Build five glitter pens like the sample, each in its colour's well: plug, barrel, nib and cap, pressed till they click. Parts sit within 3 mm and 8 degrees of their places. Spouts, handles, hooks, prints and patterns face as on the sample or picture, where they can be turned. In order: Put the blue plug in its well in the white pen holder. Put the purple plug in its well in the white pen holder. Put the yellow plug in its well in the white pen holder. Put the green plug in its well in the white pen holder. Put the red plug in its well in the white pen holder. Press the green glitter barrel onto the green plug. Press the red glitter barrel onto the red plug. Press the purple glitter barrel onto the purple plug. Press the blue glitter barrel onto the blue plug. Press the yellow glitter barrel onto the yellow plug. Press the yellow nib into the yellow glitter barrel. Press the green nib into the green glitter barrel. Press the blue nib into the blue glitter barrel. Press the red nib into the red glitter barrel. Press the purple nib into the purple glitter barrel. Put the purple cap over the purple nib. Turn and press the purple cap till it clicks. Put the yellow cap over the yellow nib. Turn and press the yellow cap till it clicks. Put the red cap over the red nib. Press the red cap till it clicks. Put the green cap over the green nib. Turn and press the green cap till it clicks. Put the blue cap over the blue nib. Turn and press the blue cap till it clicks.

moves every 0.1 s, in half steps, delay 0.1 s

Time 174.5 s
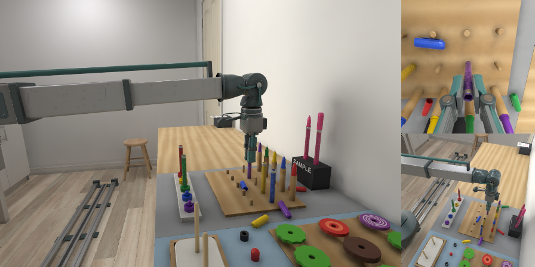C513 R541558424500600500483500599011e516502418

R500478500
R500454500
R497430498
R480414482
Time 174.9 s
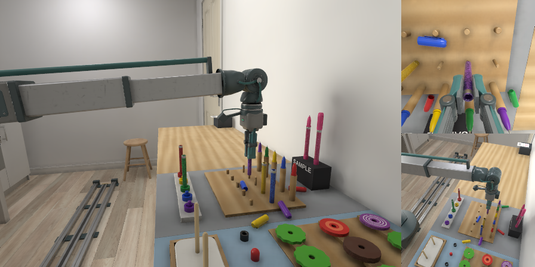C513 R541552424500600500483500599011e516497418

R462412461
R434430434
R415452414
R401476402
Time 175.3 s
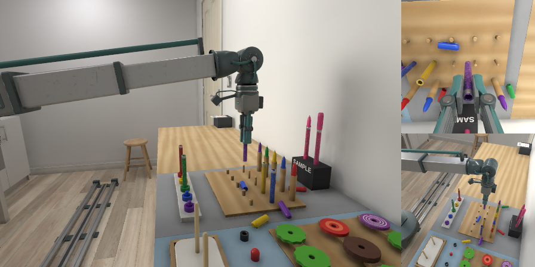C513 R532539415500600500483500599011e507486410

R397490397
R397504397
R397514397
R397524397
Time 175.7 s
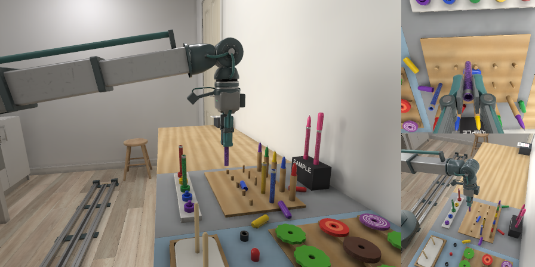C513 R515539398500600501483499599011e490486395

R399530401
R405536407
R417540418
R437536436
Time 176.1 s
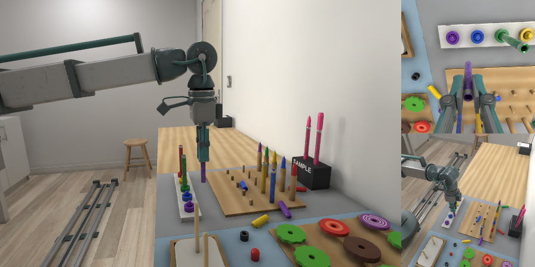C513 R499544382500600501483499599011e474491381

R458526456
R479516477
hold
hold
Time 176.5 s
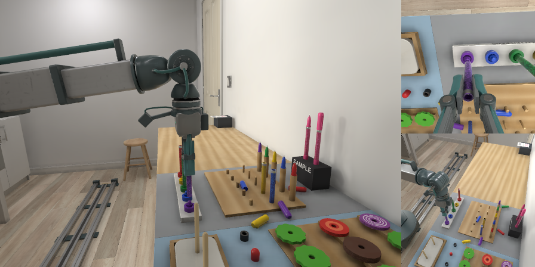C513 R493548376500600500483500599011e468494376

R500500500
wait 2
R500506500
R500512500
R502518501
R502520501
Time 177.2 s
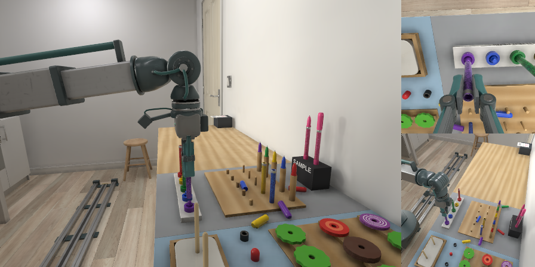C513 R493549376500600500483500599011e469495376

R500520500
R500520500
R500522500
R500528500
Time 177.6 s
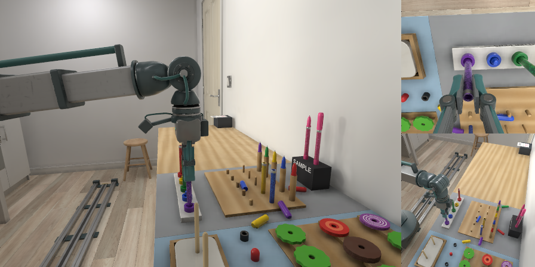C513 R493551376500600500483500599011e469497376

hold
hold
R500516500
hold
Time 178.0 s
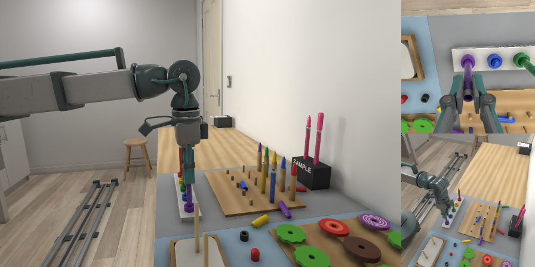C513 R493553376501600500483500599011e468498376

hold
R500508500
R500500500
R500498500
R500498500500500500512
hold
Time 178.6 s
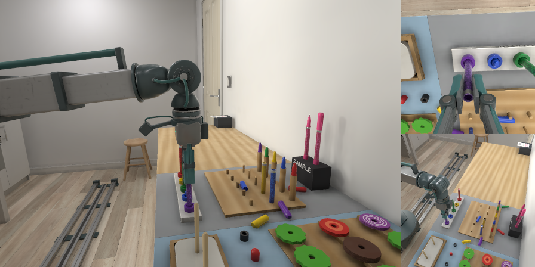C513 R493553376500600500483500599011e468498376

hold
hold
hold
hold
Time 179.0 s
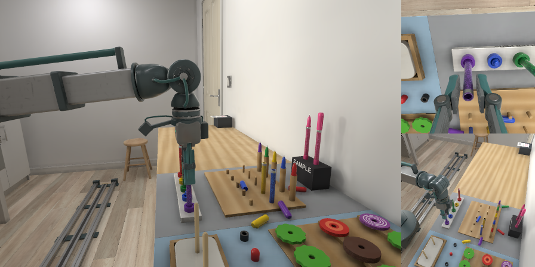C513 R493552376500600500483500599023e468498376

R500498500
R500484500
R503464502
R519434503
R540414506
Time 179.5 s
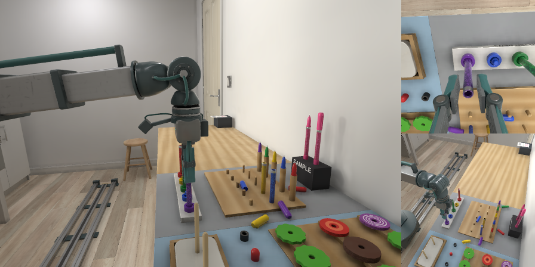C513 R494549376500600500483500599023e469494376

R577422513
R608444519
R633474523
R642494524
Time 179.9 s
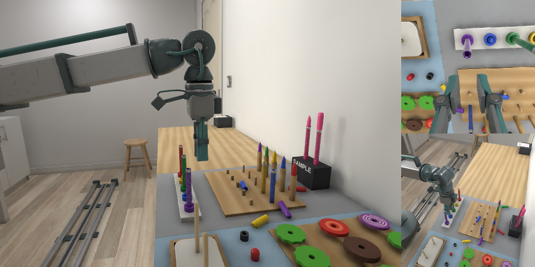C513 R506537378500600500483500599023e485484378

R644512525
R642526524
R636540523
R624548520
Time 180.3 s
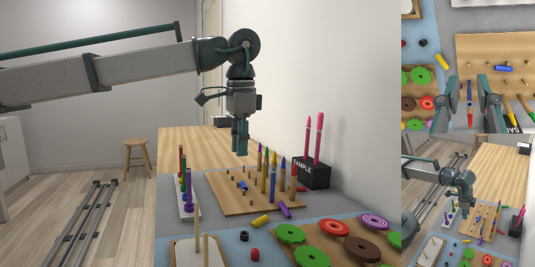C513 R530539382500600500483500599023e508486382

R596546517
R568538513
R537524507
hold
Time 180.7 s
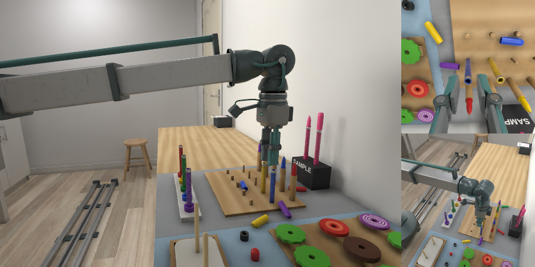C513 R546546385500600500483500599023e522492384

hold
hold
hold
R498518499
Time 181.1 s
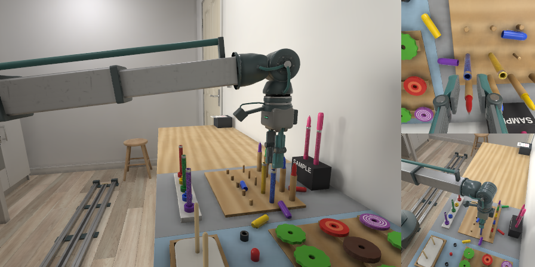C513 R547547385500600500483500599023e522493384

R498538499
R498554499
R500556500
R500542500
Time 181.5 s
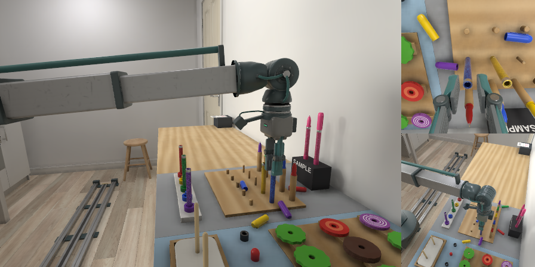C513 R547554385500600500483500599023e522499384

R500528500
R500514500
R500506500
hold
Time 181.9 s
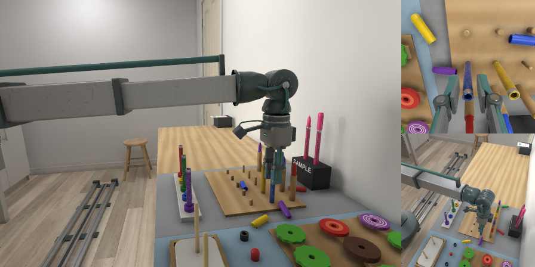C513 R547558385500600500483500599023e522502384

R500502500500500500476
hold
hold
hold
hold
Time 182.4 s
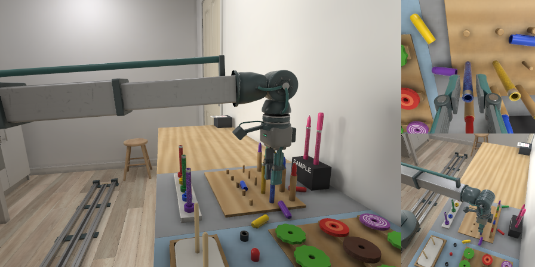C513 R547558385500600500483500599012e522502384

hold
hold
hold
R500494500
R500484500
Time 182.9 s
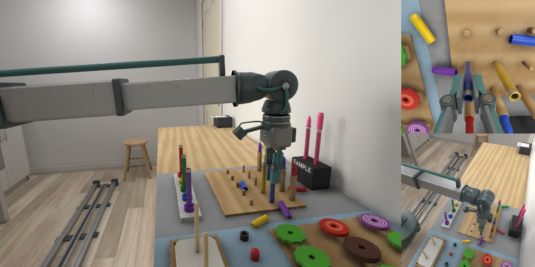C513 R547558385500600500483500599011e522502384

R500464500
R500440500
R487424499
R462422502
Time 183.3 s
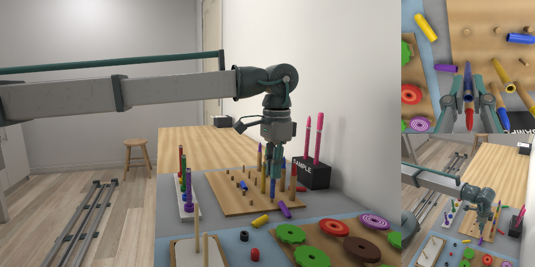C513 R547552385500600500483500599011e522495384

R429436504
R393462507
R369486510
R355502511
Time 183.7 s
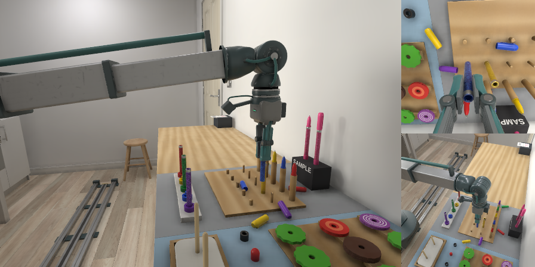C513 R535542386501600500483500599011e507488385

R353512510
R355516511
R360520509
R369524510
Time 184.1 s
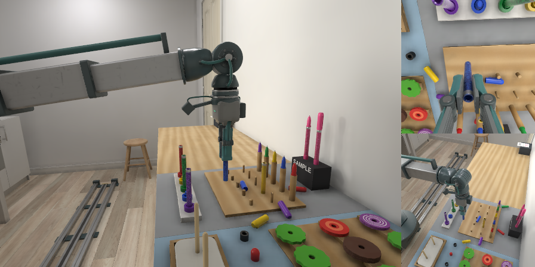C513 R511544388501600500483500599011e483490386

R390524508
R419520506
R451514502
hold
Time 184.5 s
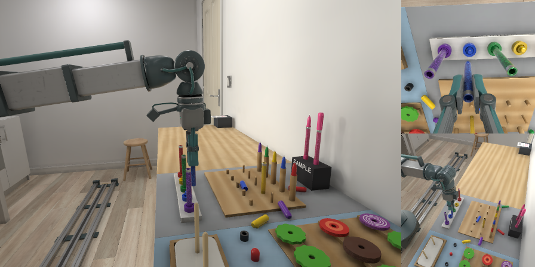C513 R493547389501600500483500599011e467494387

hold
R499500502
hold
hold
R500500500
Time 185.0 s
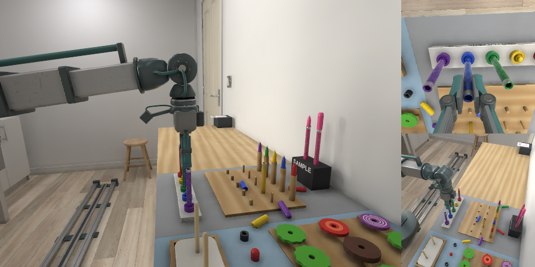C513 R491548389500600500483500599011e466494387

R500502500
R498508499
R498516499
R498520499
R500520500
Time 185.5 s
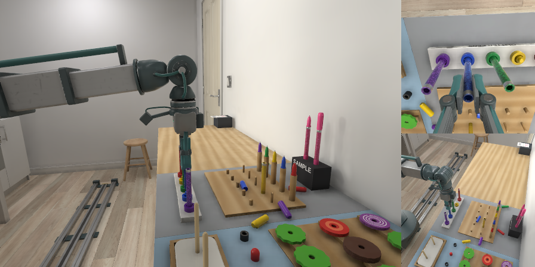C513 R491550389500600500483500599011e466496387

R500520500
R500520500
R500524500
R500530500
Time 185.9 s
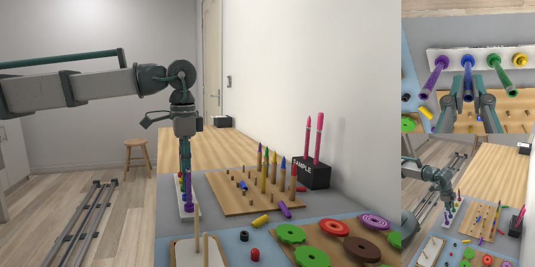C513 R491552389501600500483500599011e466497387

hold
hold
hold
R500508500
R500500500
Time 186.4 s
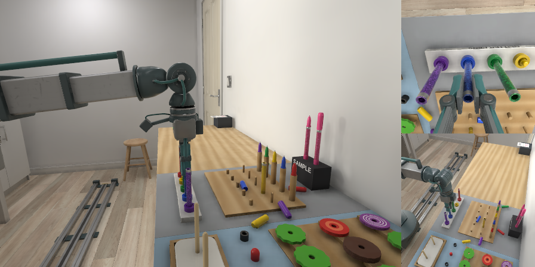C513 R491553389501600500483500599011e466498387

R500498500
R500498500499500502512
hold
hold
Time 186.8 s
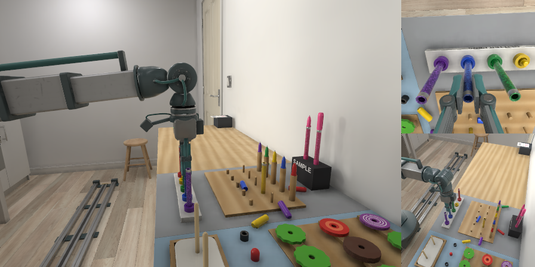C513 R491553389500600500483500599011e466498387

hold
hold
hold
R500496500
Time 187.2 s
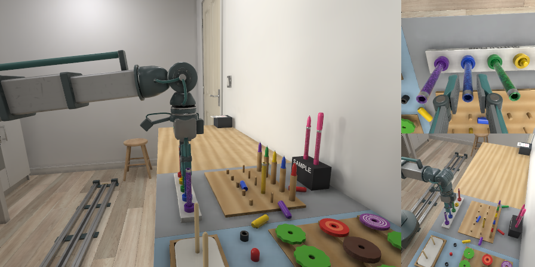C513 R491553389500600500483500599024e466498387

R500482500
R502460501
R511428501
R525408505
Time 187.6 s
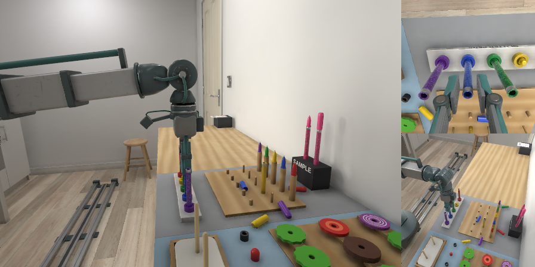C513 R491549389500600500483500599024e467493387

R563426510
R600462517
R632498523
R644516525
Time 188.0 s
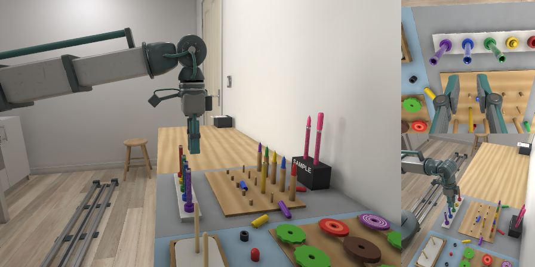C513 R502538391500600500483500599023e480485389

R644524525
R642530524
R640532523
R634534522
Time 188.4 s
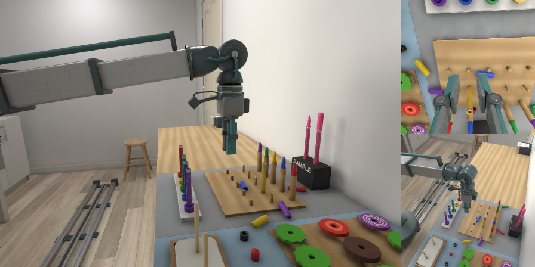C513 R526542395499600500483500599023e504489393

R611530518
R582524513
R544512506
R519506503
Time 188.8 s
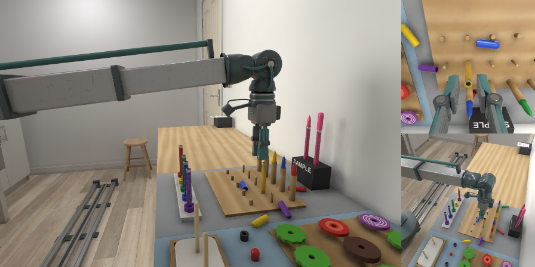C513 R544547398499600500483500599023e520492396

hold
hold
R500500500
hold
R500510500
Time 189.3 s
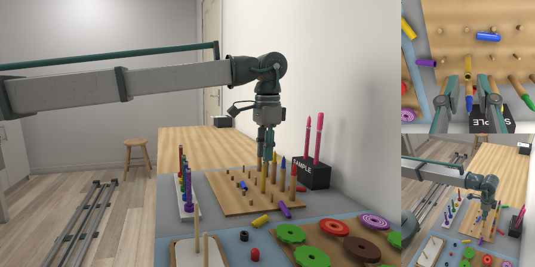C513 R545547398500600500483500599023e520493396

R501528498
R501546498
R500556500
R500550500
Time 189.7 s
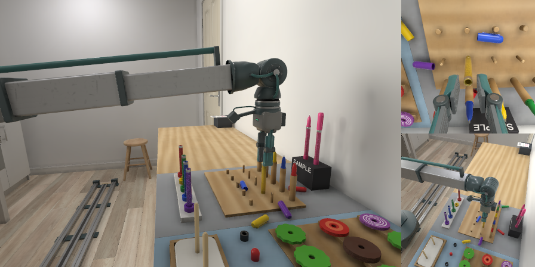C513 R545553398500600500483500599023e520498396

R500536500
R500520500
R498510499
hold
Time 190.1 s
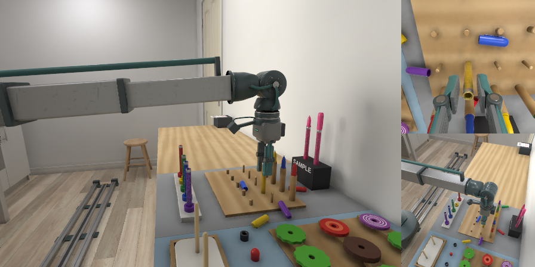C513 R545558398500600500483500599023e520502396

R500502500500500500476
hold
hold
hold
